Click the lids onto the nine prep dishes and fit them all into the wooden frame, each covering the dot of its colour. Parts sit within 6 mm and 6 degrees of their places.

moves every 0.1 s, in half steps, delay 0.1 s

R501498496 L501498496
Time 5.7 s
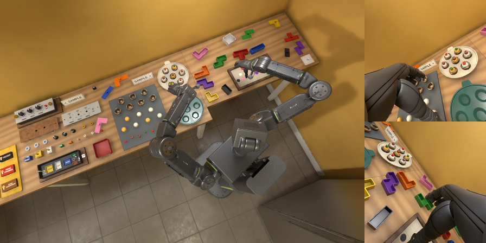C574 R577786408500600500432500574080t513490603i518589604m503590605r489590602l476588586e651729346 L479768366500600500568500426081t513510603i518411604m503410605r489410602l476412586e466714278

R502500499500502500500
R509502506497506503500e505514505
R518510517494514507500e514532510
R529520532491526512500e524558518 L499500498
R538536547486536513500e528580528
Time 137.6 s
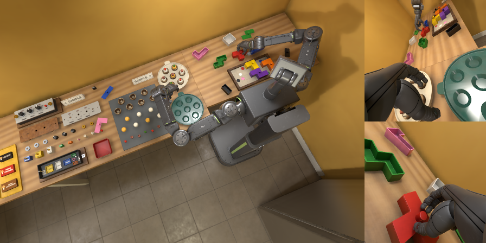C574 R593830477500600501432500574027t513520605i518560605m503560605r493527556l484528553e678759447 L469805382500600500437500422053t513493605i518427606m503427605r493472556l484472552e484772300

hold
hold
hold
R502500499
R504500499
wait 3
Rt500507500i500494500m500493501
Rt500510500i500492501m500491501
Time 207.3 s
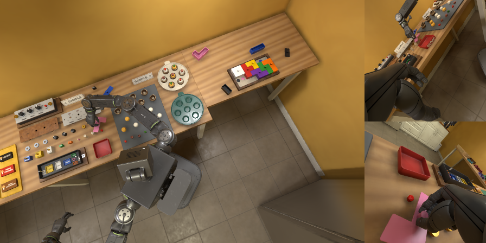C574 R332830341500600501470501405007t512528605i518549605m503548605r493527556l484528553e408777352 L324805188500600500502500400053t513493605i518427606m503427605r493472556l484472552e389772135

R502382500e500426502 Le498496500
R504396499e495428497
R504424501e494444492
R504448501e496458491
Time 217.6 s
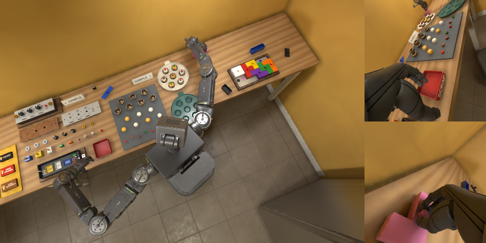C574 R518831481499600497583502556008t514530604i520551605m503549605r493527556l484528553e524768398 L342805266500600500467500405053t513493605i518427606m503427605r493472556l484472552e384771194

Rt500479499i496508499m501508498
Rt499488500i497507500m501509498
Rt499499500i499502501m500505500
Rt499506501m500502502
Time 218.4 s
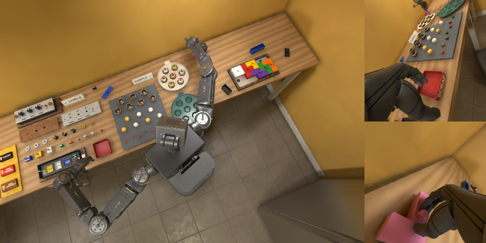C574 R518831481499600498583502556028t513519605i518559606m504560605r493527556l484528553e524768398 L342805266500600500467500405053t513493605i518427606m503427605r493472556l484472552e384771194

Ri500499500
Ri499500499
Ri499502499
Ri498503498
hold
R502496499502494499500m499499500e506490500 Le498500501
R500492500504484499500i501500501e519484497
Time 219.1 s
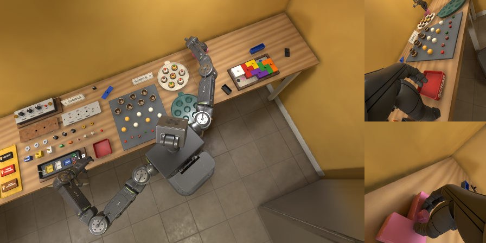C574 R518831481499600498583502556028t513519604i517561604m504560605r493527556l484528553e524768398 L342805266500600500467500405053t513493605i518427606m503427605r493472556l484472552e384771194

R499492498504468499500i501499501
R499496498502452500500
R501498496502442500500
R502498499502440500500m501501500
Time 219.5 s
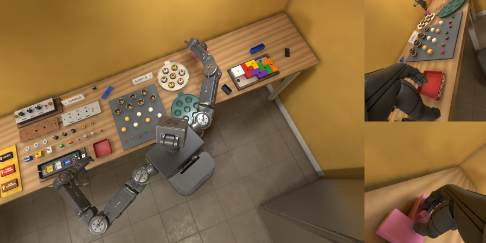C574 R518830481500600499570501571028t513519604i517560605m503559605r493527556l484528553e530766397 L342805266500600500467500405053t513493605i518427606m503427605r493472556l484472552e384771194

R502498499502450500500
R500498498500466500500
R500498498500482500500
hold
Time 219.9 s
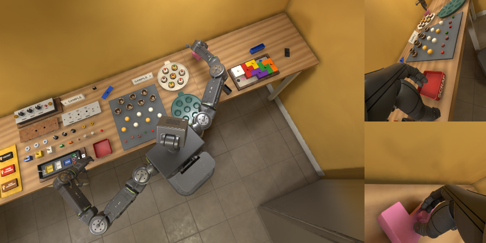C574 R518830481500600500548500588028t513519604i517560605m504560605r493527556l484528553e539765395 L342804266500600500467500405053t513493605i518427606m503427605r493472556l484472552e384771194

hold
hold
Rt500510500i500492501m500490501
hold
Ri500492501m500490500
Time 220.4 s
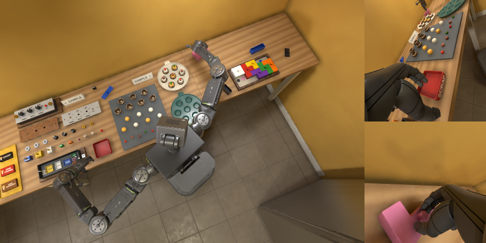C574 R518830481500600500546500589020t513523605i517557606m504556606r493527556l484528553e540765394 L342805266500600500467500405053t513493605i518427606m503427605r493472556l484472552e384771194

Ri500494499
Rm500497499
Rt499503500m500496498
Rt499505499i500496499m500495497
Rt498506499i500495499
Rt499507498i500494499m500495497
Rt499509497i500494499
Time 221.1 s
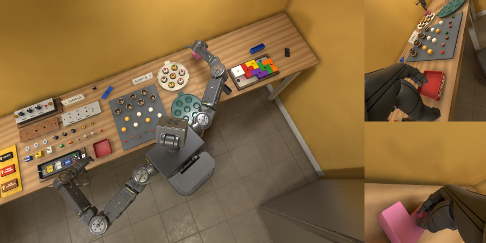C574 R518830481500600500546500589008t512528605i518549605m503549605r493527556l484528553e540765394 L342805266500600500467500405053t513493605i518427606m503427605r493472556l484472552e384771194

Rt500510497m500496498
hold
hold
R500490498
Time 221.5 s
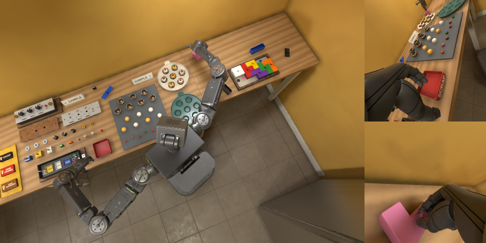C574 R518830481500600500546500589007t512529605i518548606m503549605r493527556l484528553e540765394 L342805266500600500467500405053t513493605i518427606m503427605r493472556l484472552e384771194

R502478499
R502454499
R500434498
R500420498
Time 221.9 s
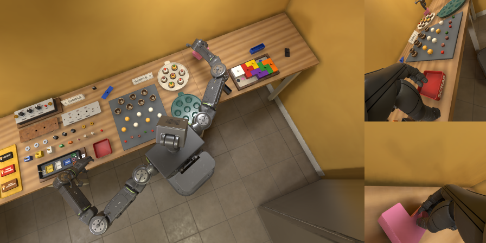C574 R518826481500600500546500589007t512529605i518548606m503549605r493527556l484528553e541764394 L342805266500600500467500405053t513493605i518427606m503427605r493472556l484472552e384771194

R500418498
R500432498500500502500
R501454496
R500476498
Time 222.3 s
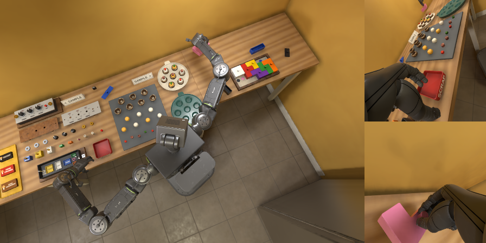C574 R518813481500600500546500589007t512529605i518548606m503549605r493527556l484528553e543761393 L342805266500600500467500405053t513493605i518427606m503427605r493472556l484472552e384771194

hold
hold
hold
hold
B496502500
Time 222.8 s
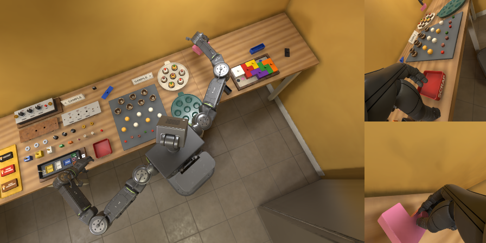C574 R518811481499600500546501589007t512529605i518548606m503549605r493527556l484528553e543760393 L342805266500600500467500405053t513493605i518427606m503427605r493472556l484472552e384771194

B485506500
B471512499
B463515499
B467514499
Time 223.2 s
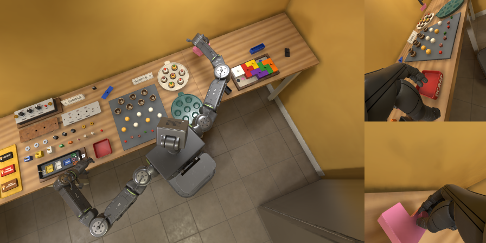C574 R520812477500600499546501589007t512529605i518548606m503549605r493527556l484528553e545760387 L343805262500600499467499405053t513493605i518427606m503427605r493472556l484472552e386772188

B480508500
hold
R494512515
hold
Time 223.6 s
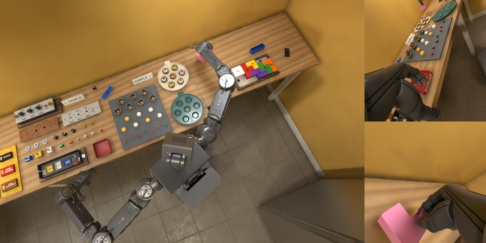C574 R524810464499600500546500589007t512529605i518548606m503549605r493527556l484528553e548760377 L348804249500600501467501406053t513493605i518427606m503427605r493472556l484472552e389771179

hold
hold
hold
hold
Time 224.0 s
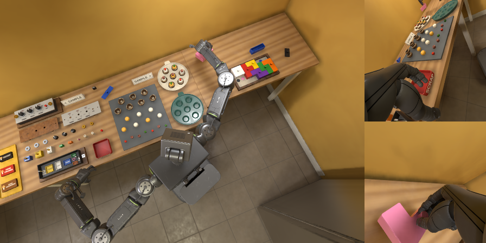C574 R524811466499600500547500588007t512529605i518548606m503549605r493527556l484528553e549760378 L347804252500600500467500406053t513493605i518427606m503427605r493472556l484472552e389771179

hold
hold
hold
hold
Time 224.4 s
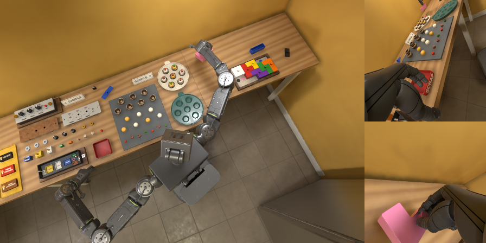C574 R523811466499600500547501589007t512529605i518548606m503549605r493527556l484528553e548760378 L347805252500600500467500406053t513493605i518427606m503427605r493472556l484472552e389771179

hold
hold
R510484494
R522472487500502500500
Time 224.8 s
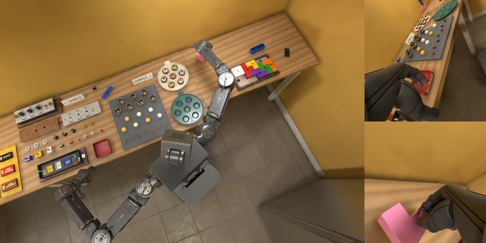C574 R524811466499600500547501589007t512529605i518548606m503549605r493527556l484528553e548760378 L347805252500600500467500406053t513493605i518427606m503427605r493472556l484472552e389771179

R544468474500506500500
R565478463502510500500
R589488450501514502500
R607494442501516502500
